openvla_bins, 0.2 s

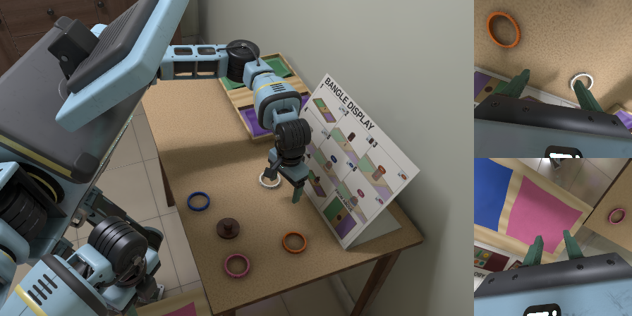R -189 279 821, 0 68 73, 48 -64 60, 40. L 134 83 1191, -2 68 73, -58 -60 55, 88. Base. Camera 1011, 1 -68 -73

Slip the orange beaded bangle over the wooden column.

128 128 128 128 128 128 93 136 158 106 128 128 128 203 128 128 128
